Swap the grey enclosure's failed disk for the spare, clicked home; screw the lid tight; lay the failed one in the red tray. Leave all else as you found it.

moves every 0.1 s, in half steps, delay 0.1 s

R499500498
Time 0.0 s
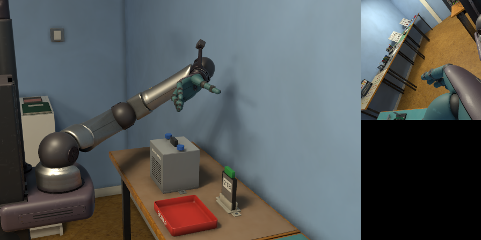C517 R516572552539518410408512463096t515488623i521606624m504606625r487607622l472604602e451610626

Rm500498500
Ri498500500m500481499r500489501l500498501
Ri496500500m500456485r500458494l502476507
R499498496i495500500m502444462r502436467l506446496
Rm502457456r503447447l507438468
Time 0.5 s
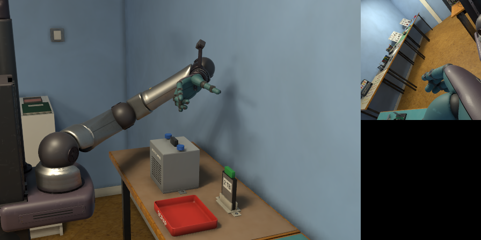C517 R516572552539518409408512463087t515488623i518605624m504574619r487580621l473591608e451611626

Ri498500500m502480467r502475452l504460454
Rm501495486
Rm500498493l501500485
Rt500501500i499499500m500500495r500500498l501500494
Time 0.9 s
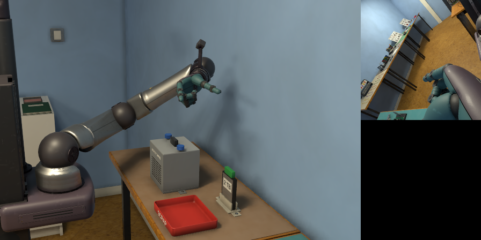C517 R516572552539518409408512463072t515488623i516605624m506543578r490540567l478539564e451610626

R503504497500492502500t500511501i499489501l501500496
R512508495498478508500t500512501
R523516491497458514500t500515501i500485501
R534522486494440517500t500513500i500487500
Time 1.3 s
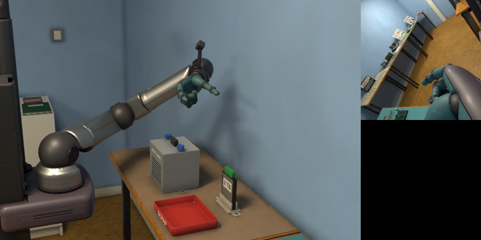C517 R518573552544518412410510457056t515498624i515595625m506543574r490540567l479539560e450611627

R545528484493428519500t500513500i500487500
R551534484494420517500t500513500i500488500
R555536485496416516500t500512500i500488500
R555540485499416512500t500510500i500489500
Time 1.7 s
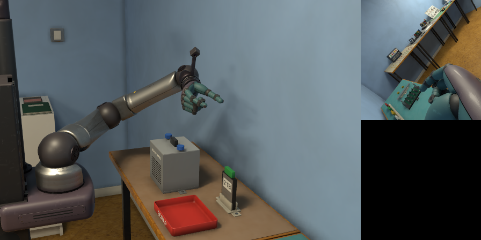C517 R527578551573522435434500425033t515514624i515579625m506543574r490540567l479539560e437612632

R555542485500420510500t500508500i500495500
R553542486502424507500t500502500i500496500
R552542490503428503500t500502500
R549540492506432500500t500504499i500493499r500500499
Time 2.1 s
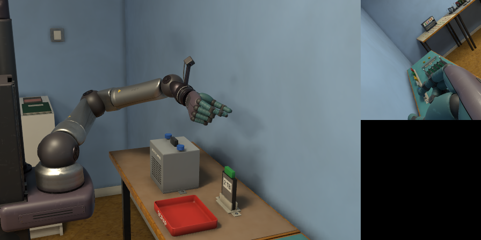C517 R538586550594527478478498403021t515522624i515571625m506543574r490540567l479539560e422595632

R547542495508438500500t501518496i502481495m500500498r500500497l500500498
R546548497512444503500t500507499i501493499m500501500r500500499l500500499
R544550499513448505500t500497501i500505501m500500501l500500501
R541546500516450504500r500500501l500500501e529296318
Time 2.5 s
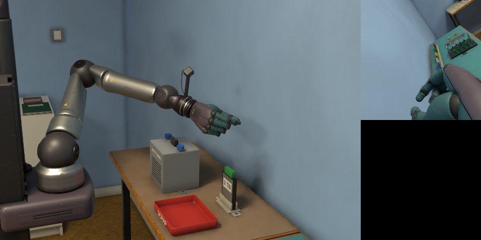C517 R545592551596529507507502400004t516533622i516559623m506544573r490540565l478539558e419571623

R536536503516448500500e538320289
R526522502514446493500e540350273
R515510506511446490500
R512510511511452499500
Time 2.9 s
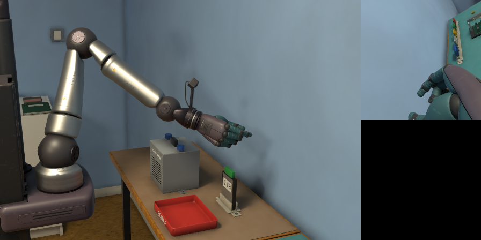C517 R551600552589527536534509407017t515524624i516569625m506543574r490540566l478539559e425541592

R513516516511462513500
R518522517511474532500
R519520513505486545500
R512508509501494544500
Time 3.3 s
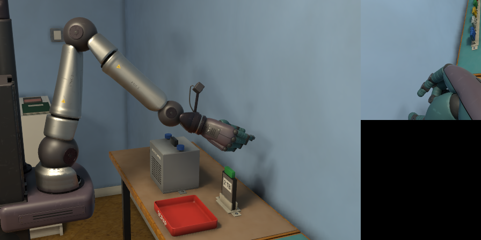C517 R554604556576534556551521417018t515524624i516569625m506543574r490540566l478539559e430531564

R503498505499498537500
R497490503497500530500
R494486507497500528500
R484478515495498536500
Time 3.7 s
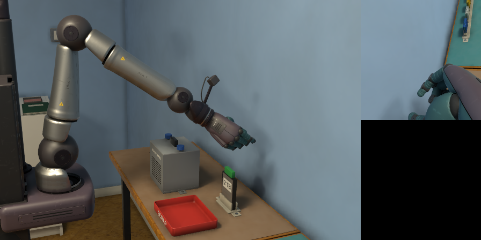C517 R554604556568547555547529417018t515524624i516569625m506543574r490540566l478539559e429529555

R472472528495494544500
R455474549491490551500
R440480567485488554500
R424484582476488556500
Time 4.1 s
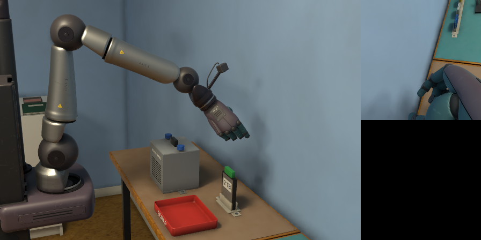C517 R549601561553564555541537417018t515524624i516569625m506543574r490540566l478539559e426529549

R412482589468492554500
R399478592461496548500
R390478594457498539500
R384476595454500528500
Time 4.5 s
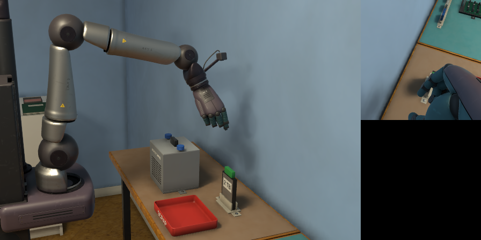C517 R534599575529585543535533412018t515524624i516569625m506543574r490540566l478539559e424528550

R382476594452500519500
R380490592456498512500
R379506587463498507500
R381524582472496503500
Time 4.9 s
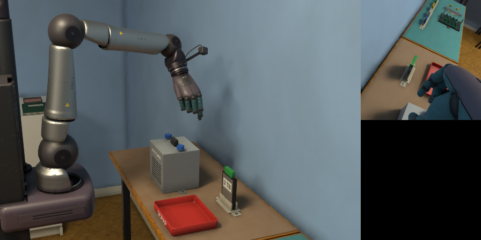C517 R514597590519596520532513406018t515524624i516569625m506543574r490540566l478539559e423528553

R387534575479496503500
R404536561485496502500
R426532548489496503500
R456520528493498502500
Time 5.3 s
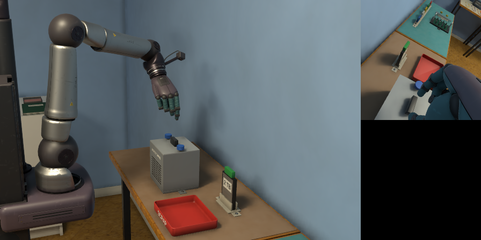C517 R497602602517598509534502406018t515524624i516569625m506543574r490540566l478539559e423529555

R478510513496498501500
hold
hold
hold
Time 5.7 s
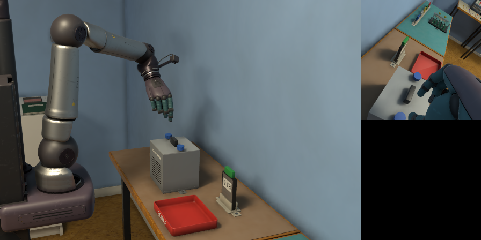C517 R493604605516598506535500406018t515524624i516569625m506543574r490540566l478539559e424529557

hold
hold
R499498496
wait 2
R501520511499528512500
R504542524499554522500
R507560529497568530500
R507560520495564528500
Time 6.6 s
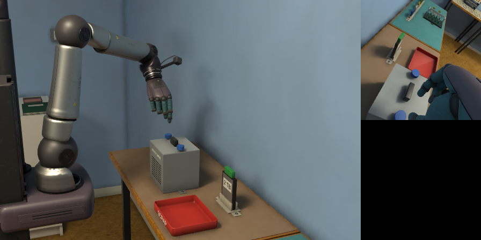C517 R493608607510599503518501402018t515524624i516569625m506543574r490540566l478539559e433532565

R504540507496544517500
R500520500
hold
R497500497501502502500
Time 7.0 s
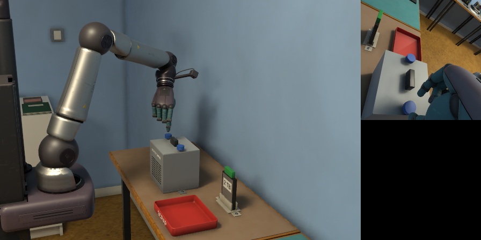C517 R493614609501600500494500400018t515524624i516569625m506543574r490540566l478539559e440535571

hold
hold
hold
R500514498500508498500
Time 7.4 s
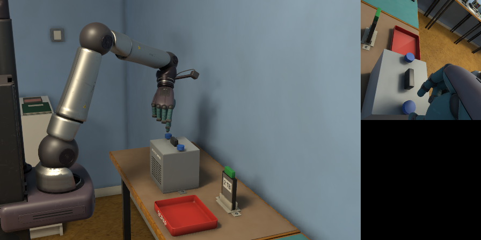C517 R493614609500600500494500400018t515524624i516569625m506543574r490540566l478539559e441535571

R500528498500518498500
R500538498500522500500
R499536498500522500500t500506500i500496500
hold
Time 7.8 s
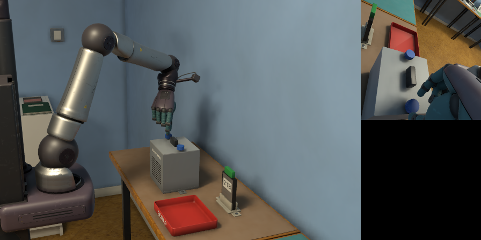C517 R493619609500600500485500401017t515524624i516569625m506543574r490540566l478539559e443537573

R499512496t500506500
R499502498t500501500i500496500
Rt501509498i501492498m500500499l501500499
Rt501520494i502482494m500500497r500500497l501500497
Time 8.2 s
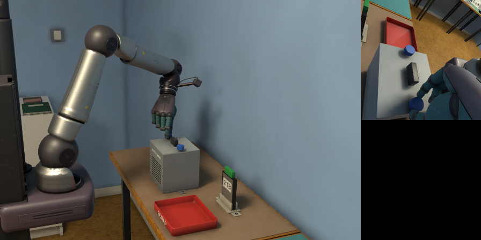C517 R493621609500600500481500402011t515528625i516565626m506543574r490540566l478539559e444537573

Rt503528489i504474489
Ri504475490m500500497r500500497
Rt503528489i505474490m500500497r500500497l501501497
Rm500500497
R499498496i504474489m500500497r500500497
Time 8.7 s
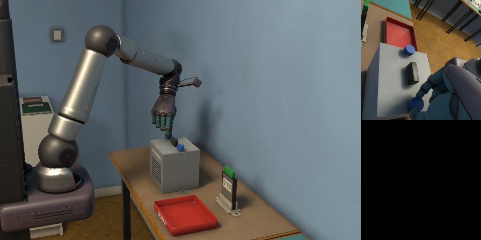C517 R493621609500600500481500402008t515531624i516564625m506543570r490540562l479539556e444537573

Rm500500497r500501497l500500498
Rt502526490i504476490m500500497l500500498
Rt502525491i504477491m500500497r500501498l500500498
Rt502524491i504478491m500500497r500501498l500501498
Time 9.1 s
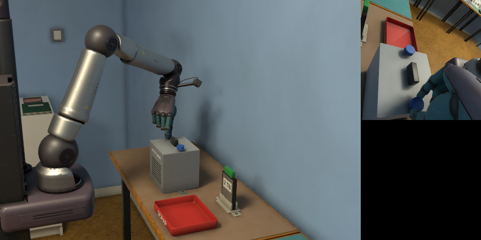C517 R493621609500600500481500402008t515530624i515563625m506544567r490540559l479540553e444537573

Ri504478492
Rt502523492m500501498r500501499
hold
R499498496500474500500
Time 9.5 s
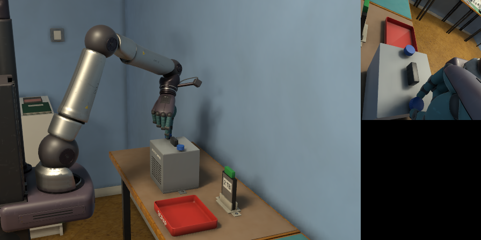C517 R493621609500600500481500402009t515530624i515564625m506544563r490541557l478541551e444537573

R499498496500428500500i504479492r499501499l500501500
R499498496500384500500
R499498496500360500500i503479492r499501499
R499498496500350498500t502525491i503477491
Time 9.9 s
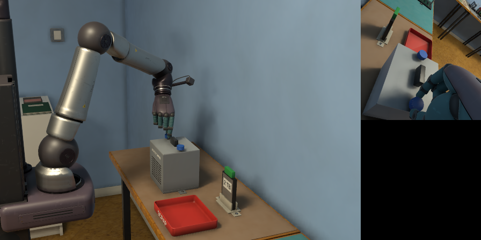C517 R493621609500600501521501402009t515530624i517563625m506544563r490542556l478542551e439535570

R499498498500346498500t502527490i503476490r500501500
R499498498500346498500m500501500
R499498498500348498500
R497498495499362498500t502526490
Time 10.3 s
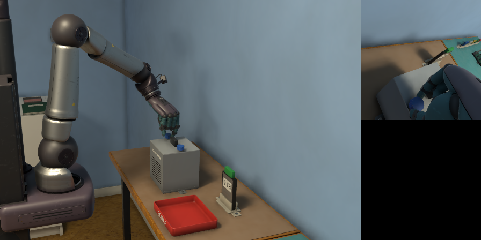C517 R493621609499600501588501453009t515530624i515563625m506545563r490543556l478542551e425529556

R497498495501384496500
R497498495500404498500t501525491i504477491
R499498496502416499500
R499498496502424499500t501526490i505474489
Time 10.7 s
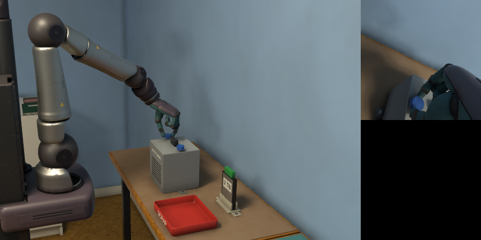C517 R493621609499600500597501522009t516531624i515565625m506545563r490543556l478542551e410528545

R501498496502430499500
R501498496500434498500
R501498496500436500500
R501498496502438500500
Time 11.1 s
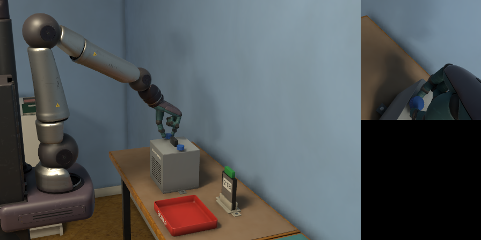C517 R493621609500600499584500554009t516531624i515565625m506545563r490543556l478542551e409528544

R501498496502434500500
R501498496502428500500
R500498498502424500500
R500498498502420500500
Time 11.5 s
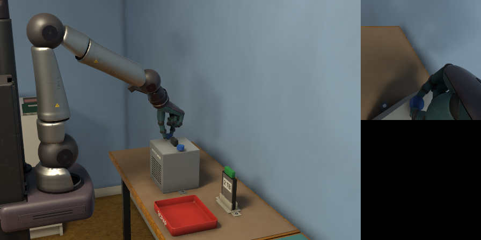C517 R493621608500600499553501585009t515532624i515565625m506545563r490543556l478542551e413528547

R500498498502402500500
R500498498502380500500
R500498498501360502500
R500498498503350503500i505472489
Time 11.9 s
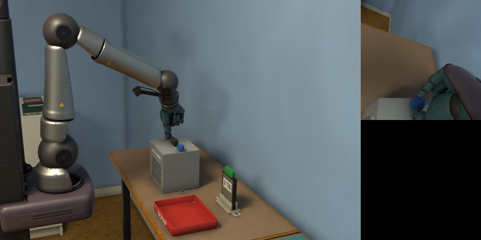C517 R493621608501600499494501600009t515532624i515565625m506545563r490543556l478542551e425529554

R500498498501346502500
R500498498501346502500
R499498498501346502500i505474489e599544558
R499498498500348502500t501523492i504476491
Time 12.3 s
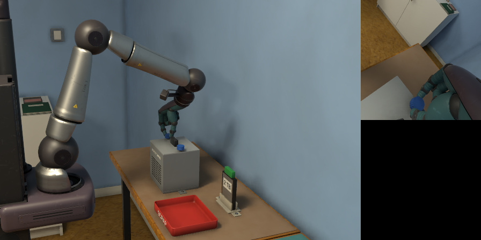C517 R493621608501600500420501560009t515531624i515564625m506545563r490543556l478542551e443534562

R499498498500414502500t501511497i502489497
R498496500500510502500t501500500i500501500
R499492498500594500500t500498500i500503500
R499492498500636500500t500496500i500505500
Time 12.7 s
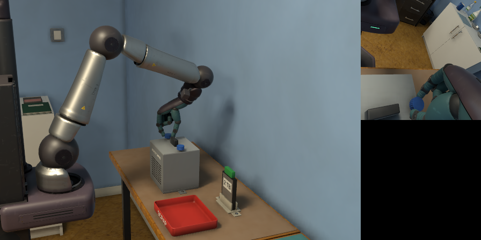C517 R493621609500600500407500536011t514529625i515565625m506545563r490543556l478542551e448537566

R499492498502650500500i500504500
R500492498502654500500
R500494498502656500500t501497500i499500500m500499503r500499502l500499502
R501496496502656500500i500499500m500498507r500497504
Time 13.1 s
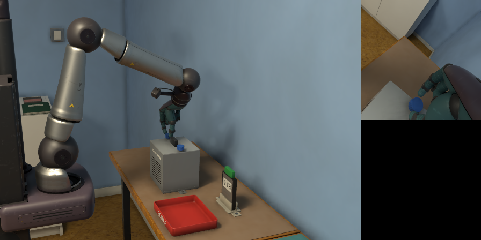C517 R493620609500600499463501593017t514526624i515570625m506545563r490543556l478542551e435531558

R499498498502642499500i500500501m500498507r500498506l501498505
R499496496502620499500t500499500i500501500m500498505r500499503l501499503
R499498498502600499500m500499503r500500502
R500498498500588498500m500500502r500500502l500500502
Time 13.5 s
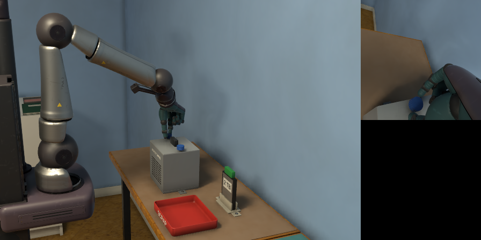C517 R493620608499600499544501590018t515524624i515570625m506542571r490540562l478540556e414528548

R500498498500578498500m500500502
R500496500500572498500m500500502r500500502
R500496500502568499500m500501502r500500502l500500502
R500498500502566499500i500499500r500500502
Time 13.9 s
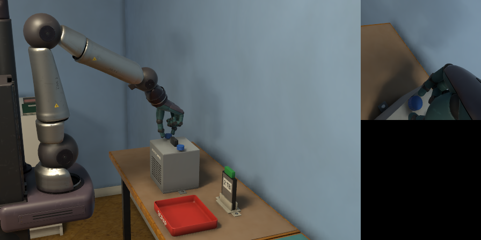C517 R493620608499600499574501567018t515524624i515571625m507542573r490540564l478540557e410528545

R500498500500568498500r500500502
R500498500500570500500m500501501
R502498499500574500500l501499501
R502498499500578498500
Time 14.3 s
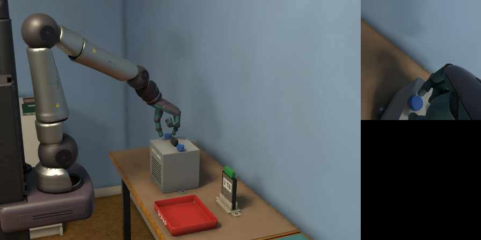C517 R493620609499600500594501534018t515524624i515570625m507543574r490540566l478540559e408528544

R503498497500586498500
R502498499500606498500
R502498499500628498500
R502498500500644498500
